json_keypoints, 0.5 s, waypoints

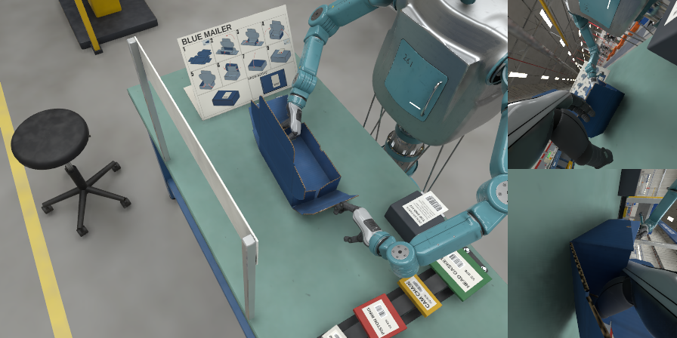R 523 -152 31, 80 -11 -60, 12 99 -3, 0, tips 15 39 124, 22 51 125, 5 53 125. L 527 245 85, 25 -47 -84, 21 88 -43, 65, tips 15 -6 124, 21 -87 125, 4 -87 125. Base. Camera 1007 574 1135, -27 -49 -83, -88 48 0
{"right": {"points": [427.2, -139.0, 102.8, 521.5, -162.2, 31.6, 523.9, -142.3, 31.0], "thumb": [15.1, 38.9, 124.0], "index": [22.0, 51.1, 125.4], "middle": [4.5, 52.9, 124.6]}, "left": {"points": [496.7, 302.4, 186.2, 536.3, 282.8, 66.8, 518.2, 208.1, 103.4], "thumb": [14.9, -6.5, 124.2], "index": [21.1, -86.7, 125.5], "middle": [3.7, -86.5, 125.0]}, "base": [0.0, 0.0, 0.000]}

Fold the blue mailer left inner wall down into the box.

{"right": {"points": [425.7, -140.0, 93.9, 521.1, -163.5, 24.3, 523.4, -143.7, 23.6], "thumb": [22.6, 57.5, 117.0], "index": [19.6, 38.5, 119.7], "middle": [4.3, 49.7, 123.0]}, "left": {"points": [500.1, 250.7, 180.3, 536.9, 209.1, 65.7, 515.0, 142.7, 114.5], "thumb": [15.0, -6.5, 124.2], "index": [21.1, -86.9, 125.5], "middle": [3.8, -86.8, 125.1]}, "base": [-0.1, 0.0, 0.000]}
